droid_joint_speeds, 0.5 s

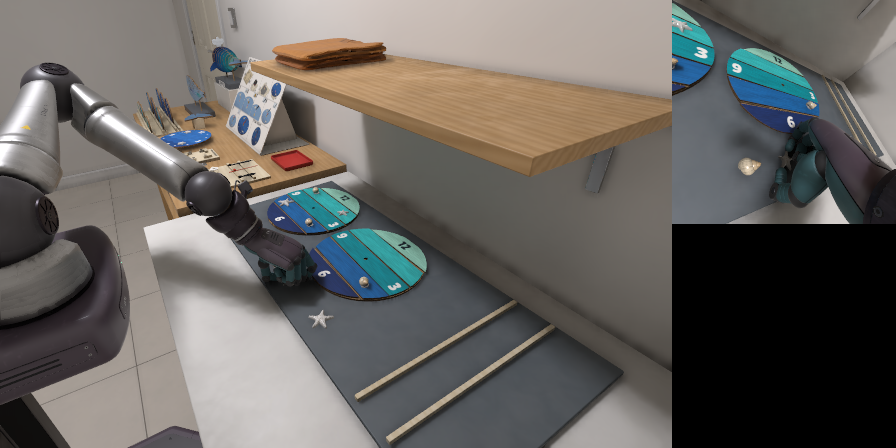R joints -77 76 -68 134 -62 -31 143, 421 22 3, 1 0 -100, 82 -57 0, 15, tips 17 25 106, 17 67 107, 7 44 74, -10 40 66, -22 39 59. Torso joints 638. Base. Camera 224 -547 492, 41 75 -52, 86 -50 -4

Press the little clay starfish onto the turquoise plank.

[0.00, -0.02, -0.01, 0.00, -0.02, 0.00, 0.00, 1.00, 0.002, 0.019, -0.009, 0.005, -0.022, -0.009, 0.000, 0.000, -0.005, 0.000, 0.000, -0.006, 0.002, 0.003, -0.007, 0.000, 0.000, 0.000, 0.000]
